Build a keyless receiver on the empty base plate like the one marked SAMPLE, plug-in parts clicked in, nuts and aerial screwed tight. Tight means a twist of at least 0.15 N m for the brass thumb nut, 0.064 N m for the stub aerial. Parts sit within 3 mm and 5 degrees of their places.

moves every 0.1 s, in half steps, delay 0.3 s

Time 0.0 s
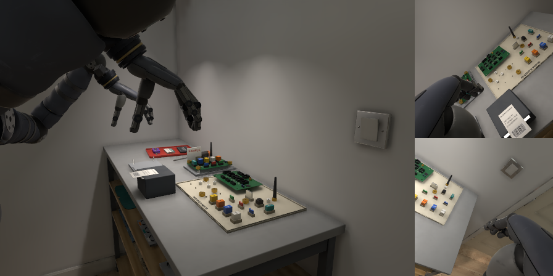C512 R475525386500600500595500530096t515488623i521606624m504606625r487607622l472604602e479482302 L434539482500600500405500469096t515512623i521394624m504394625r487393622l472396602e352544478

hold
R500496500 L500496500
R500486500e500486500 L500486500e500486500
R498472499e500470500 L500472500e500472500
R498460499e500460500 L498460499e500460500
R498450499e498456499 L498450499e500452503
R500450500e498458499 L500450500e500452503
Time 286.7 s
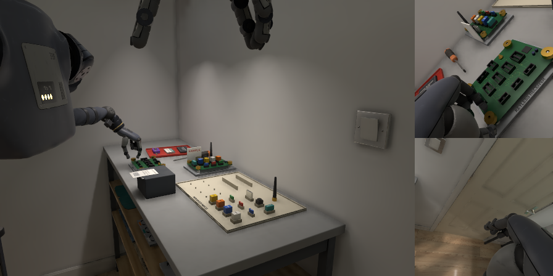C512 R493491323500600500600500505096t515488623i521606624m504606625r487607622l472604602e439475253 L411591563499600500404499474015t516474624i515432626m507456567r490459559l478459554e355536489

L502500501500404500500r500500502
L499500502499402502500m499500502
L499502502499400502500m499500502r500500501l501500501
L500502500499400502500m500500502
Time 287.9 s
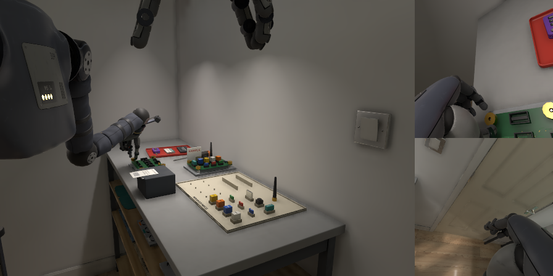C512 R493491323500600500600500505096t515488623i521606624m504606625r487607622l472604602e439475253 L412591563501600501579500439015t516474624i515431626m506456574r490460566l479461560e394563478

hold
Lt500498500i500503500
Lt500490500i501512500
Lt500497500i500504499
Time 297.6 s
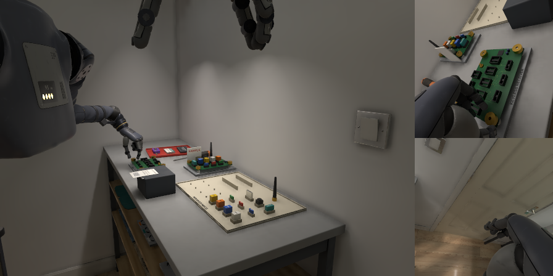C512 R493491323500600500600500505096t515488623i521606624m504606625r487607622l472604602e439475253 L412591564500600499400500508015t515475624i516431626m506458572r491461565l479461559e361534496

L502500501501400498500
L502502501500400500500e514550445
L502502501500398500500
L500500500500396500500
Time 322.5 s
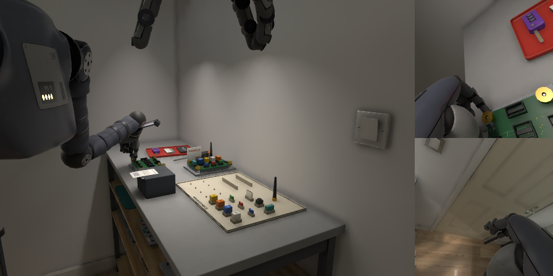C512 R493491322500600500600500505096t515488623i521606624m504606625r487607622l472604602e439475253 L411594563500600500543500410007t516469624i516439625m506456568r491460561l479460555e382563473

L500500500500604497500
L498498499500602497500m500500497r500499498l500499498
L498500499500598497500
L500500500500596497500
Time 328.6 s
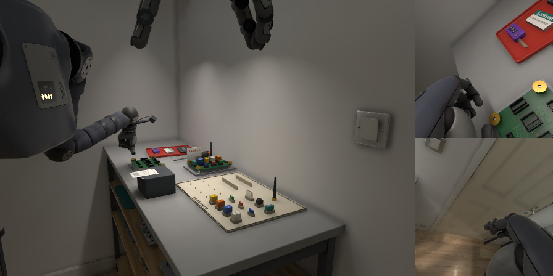C512 R493491323500600500600500505096t515488623i521606624m504606625r487607622l472604602e439475253 L411589563500600500548500412019t517477607i517430607m506456575r490460566l479461560e377560476

hold
L499516502
L499532502
L500530500
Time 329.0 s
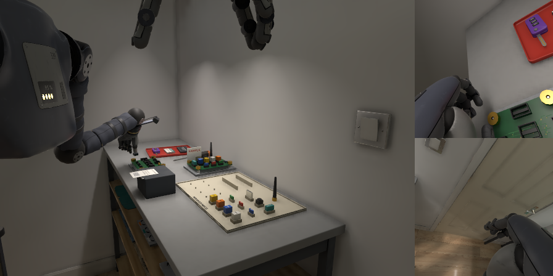C512 R493491323500600500600500505096t515488623i521606624m504606625r487607622l472604602e439475253 L411590563500600500560500420019t517477607i517430607m506456575r490460566l479461560e381561477

L501520498
hold
L500502500
hold
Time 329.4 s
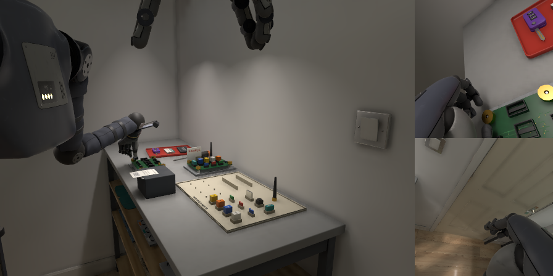C512 R493491323500600500600500505096t515488623i521606624m504606625r487607622l472604602e439475253 L411596563500600500559500419019t517477607i517430607m506456575r490460566l479461560e382562475

Lt501495500i501505500
hold
Li500505500
Lt500498500i500505500
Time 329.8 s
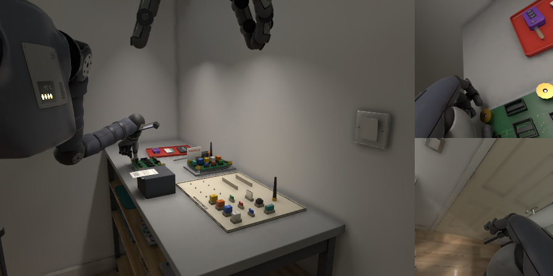C512 R493491323500600500600500505096t515488623i521606624m504606625r487607622l472604602e439475253 L411596563500600500559500419018t517477607i517430608m506456575r490460566l479461560e382562475

Li500505500
Lt500498500i501505500
Lt500497500i501505500
Lt500496500i500500499
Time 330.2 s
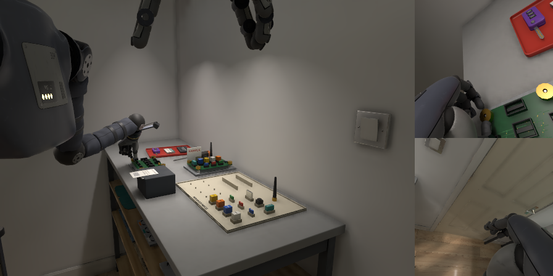C512 R493491323500600500600500505096t515488623i521606624m504606625r487607622l472604602e439475253 L411596563500600500559500419009t517471607i518438608m507456575r490460566l479461560e382562475

Lt500496498i500505498m500500499r500500499
Lt502486492i503514491m500500497r500500497l500500498
Lt503477486i505523485
Lt503474484i505525482m500500497r500500497l501500497
Lt502473483i503526481m500500497r500500497
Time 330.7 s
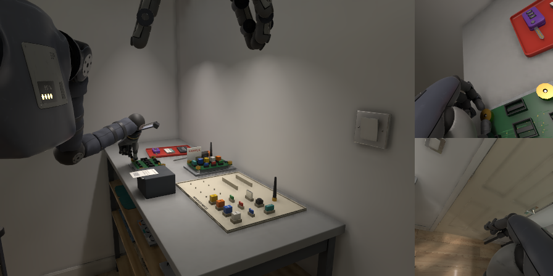C512 R493491323500600500600500505096t515488623i521606624m504606625r487607622l472604602e439475253 L411596563500600500559500419007t517470607i518439608m507456574r490460566l479461560e382562475

Lm500500497l501499498
Lt503473482m500500497r500500497l500500498
Lm500500497l500500498
Lm500500497r500500497l500500498
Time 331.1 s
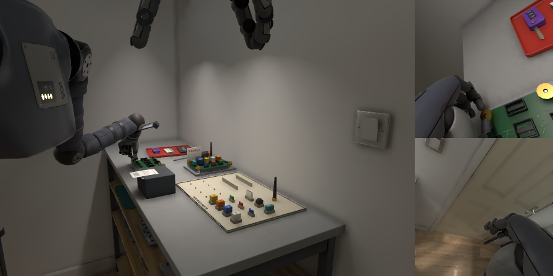C512 R493491323500600500600500505096t515488623i521606624m504606625r487607622l472604602e439475253 L411596563500600500559500419007t518469607i518439609m507456570r491460562l479460556e382562475

L499502502499522502500e471492498
L499502502499564502500m500500497r499499497l500499498
L499502504500592500500
L499502504500600500500e400448497
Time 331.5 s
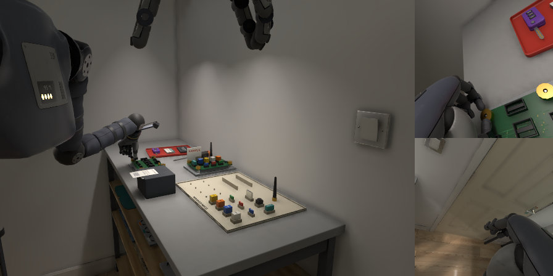C512 R493491323500600500600500505096t515488623i521606624m504606625r487607622l472604602e439475253 L411596563500600500557500418006t518469607i518439609m507456566r491460559l479460554e382562475

L502502504500602500500m500499498r500499499l500499499
L503502502500602500500
L503502502500598500500
L503502500500590500500t498474482i506527480r500498499
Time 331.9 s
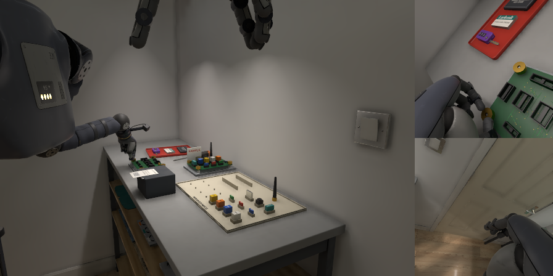C512 R493491322500600500600500505096t515488623i521606624m504606625r487607622l472604602e439475253 L410596563499600500494500400006t522469607i518439609m507456564r490459557l478459552e364554474

L503502500500584500500e483442545
L504502498498584499500
L502502497498584499500
L504502495500566500500
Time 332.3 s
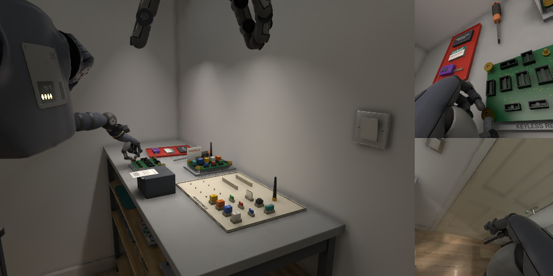C512 R493491323500600500600500505096t515488623i521606624m504606625r487607622l472604602e439475253 L411596564499600500431499427006t523468607i518438609m507455562r490457556l478458551e350537482

L503502492500534500500t493475481i507527478
hold
L503502490500506500500
Lt490475481
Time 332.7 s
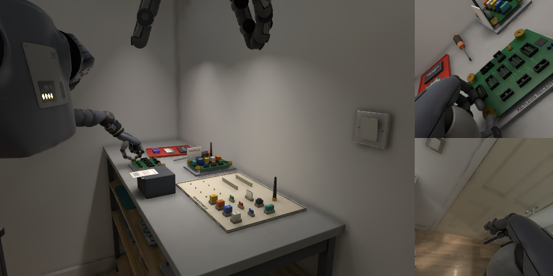C512 R493491323500600500600500505096t515488623i521606624m504606625r487607622l472604602e439475253 L411596565499600500405500469006t528467607i518438609m507455562r490457556l478458551e353532491

hold
Lt496486492i503516491
Lt501500500i500501500
L502498491t500502500i500499500
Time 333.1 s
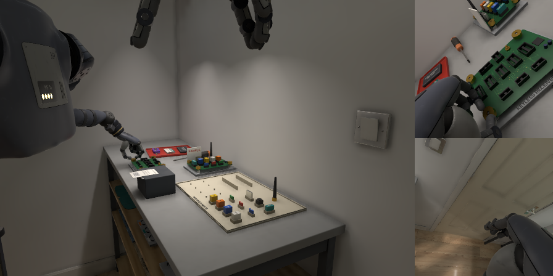C512 R493491323500600500600500505096t515488623i521606624m504606625r487607622l472604602e439475253 L411596565500600501405500470005t528467607i518438609m507455562r490457556l478458551e353532491

L502490491t500503500i500497500
L503478490499494502500t500501500i500499500e490500490
L505468486500480500500t498504500i500496499m500501502r500501502l500501501e483508477
L510470477500462500500t494508500i499492498m500501506r500502504e481526456
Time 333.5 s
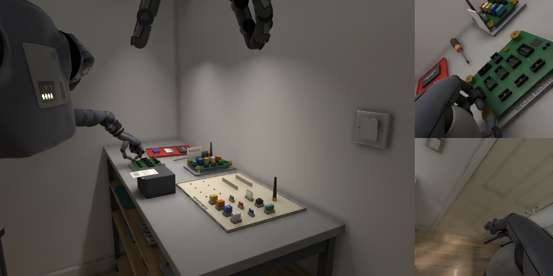C512 R493491323500600500600500505096t515488623i521606624m504606625r487607622l472604602e439475253 L411595564500600500404500471007t528469607i518437610m507455562r490457556l478458551e353532491

L515478466500444500500t492508500i499493498m500500507r500503505l501502505e485540441
L519484462500432500500t492504499m500500506r500501506l501501504e490540437
L519488459500428500500m500500506e501542443
L520492460500428500500t497500499r500499503l500500502e517552448
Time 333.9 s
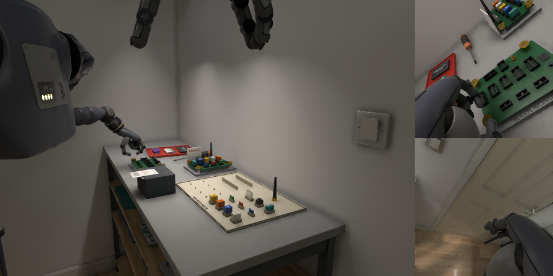C512 R493491323500600500600500505096t515488623i521606624m504606625r487607622l472604602e439475253 L413589559499600500416499446018t523476607i517430608m507456568r490459559l478460553e349537482

L519496462500428500500i500501500r500500502e535562451
L519498462500430500500r500500502l500500502e551564456
L518498463502428501500m500500501l500500502
L517498460500428503500r500501501
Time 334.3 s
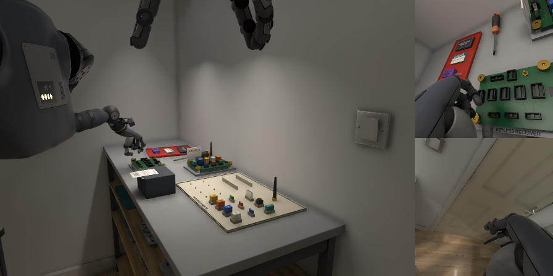C512 R493491323500600500600500505096t515488623i521606624m504606625r487607622l472604602e439475253 L418587550500600500456500410019t518477606i517429608m507456573r490459564l478460557e353548470

L517500460499428502500r500501501e570548480
L517504460499430502500e567538491
L519506462499430502500e572534494
L517508460499428502500e583532493
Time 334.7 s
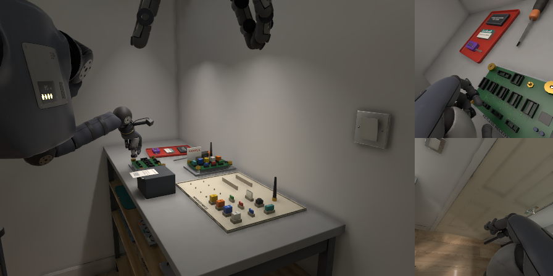C512 R493491323500600500600500505096t515488623i521606624m504606625r487607622l472604602e439475253 L421587543500600500502500400019t517477606i517430608m507456574r490460566l478460559e364558464

L517510460499428502500e587530491
L518514463499434502500e590526483
L515520466498442503500e584520478
L511518476498460503500
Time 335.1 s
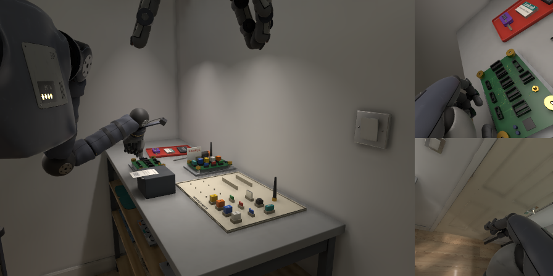C512 R493491323500600500600500505096t515488623i521606624m504606625r487607622l472604602e439475253 L425588534500600501554500416019t517477606i517430608m507456574r490460566l478460559e380566461

L504510491499482502500
hold
hold
hold
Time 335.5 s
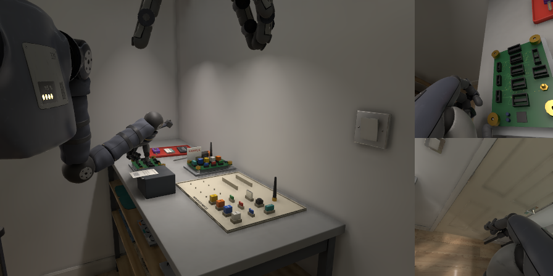C512 R493491323500600500600500505096t515488623i521606624m504606625r487607622l472604602e439475253 L428591528499600500581501441019t517477606i517430608m507456574r490460566l478460559e396570457

hold
L500516500
L500530500
L498528499
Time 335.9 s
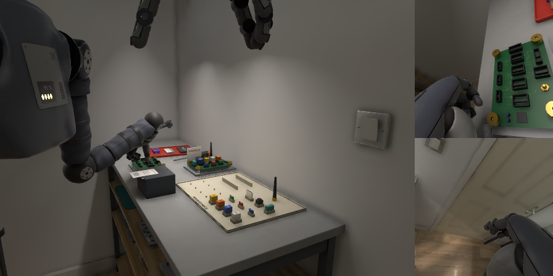C512 R493491323500600500600500505096t515488623i521606624m504606625r487607622l472604602e439475253 L428591528499600500581501441019t517477606i517430608m507456574r490460566l478460559e397571457

L498518499
hold
L500502500
Lt500496500i501504500
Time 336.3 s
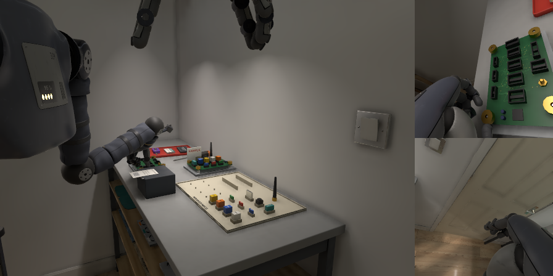C512 R493491323500600500600500505096t515488623i521606624m504606625r487607622l472604602e439475253 L428596528499600500581501441019t517477606i517430608m507456574r490460566l478460559e397571455

Lt500495500i501505500
L500500500i501505500
Li500505500
Lt500498500i500505500
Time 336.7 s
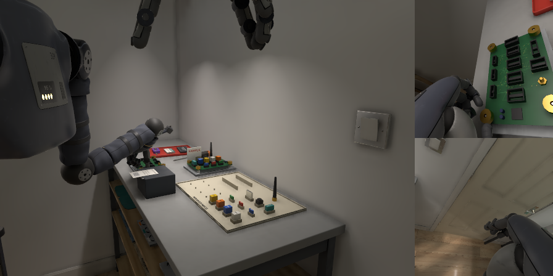C512 R493491323500600500600500505096t515488623i521606624m504606625r487607622l472604602e439475253 L428597528499600500581501441016t517475606i517432608m507456574r490460566l478460559e397571455

Lt500498500i500505500
Lt500497500i501505500
Lt500497498i501504498
Lt502486493i503513492m500500497r500499498l501500499
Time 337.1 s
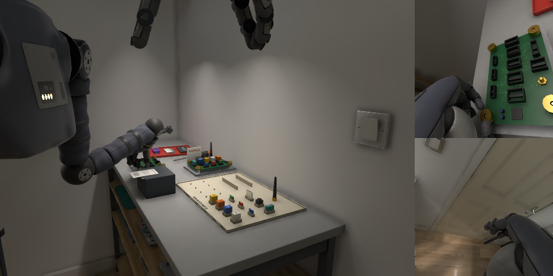C512 R493491323500600500600500505096t515488623i521606624m504606625r487607622l472604602e439475253 L428597528499600500581501441008t517471607i518439608m507456574r490460566l478460559e397571455

Lt503477487i505521485r500500497l501500497
Lt503474484i505524482m500500497
Lt503473484i505526482m500500497r500500497
Lt503473483m500500497r500500497l500500498
Li506526481m500500497l500500498
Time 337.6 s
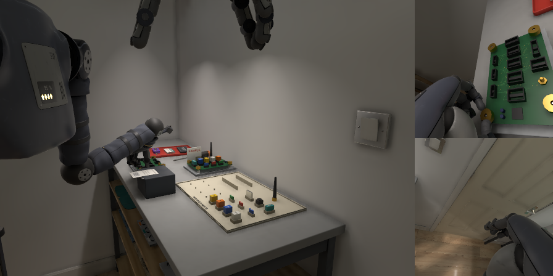C512 R493491323500600500600500505096t515488623i521606624m504606625r487607622l472604602e439475253 L428596528499600500581501441008t518470607i518439608m507456572r490460564l479460557e397571455

Lm500500497r500500497l500499498
L500502500498506499500
L499502502498542499500m500500497r500499497l500499498
L499504504500582500500e398482493
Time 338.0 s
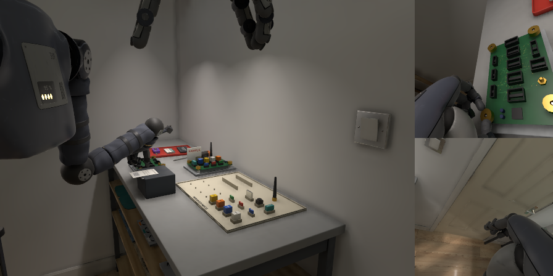C512 R493491322500600500600500505096t515488623i521606624m504606625r487607622l472604602e439475253 L428596528499600500581501441007t518469607i518438609m507456568r491460560l479460554e397571455

L499504504500600500500m500500497l500499498
L501502506500604500500m500499498r499499499e368454508
L504502505500604500500
L505502504500606500500
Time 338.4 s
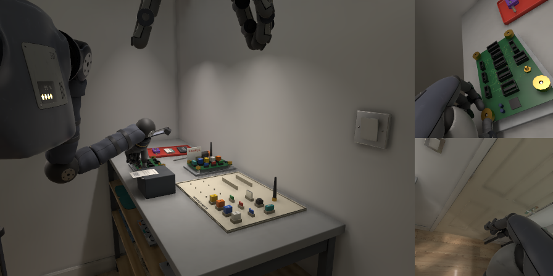C512 R493491322500600500600500505096t515488623i521606624m504606625r487607622l472604602e439475253 L428596528499600500542500409006t522469607i518439609m507456564r491459558l478459552e379567454

L505502504498606499500t497474482r500499499l500500499e385404553
L504502501500598497500
L504502501500560497500
L504502498
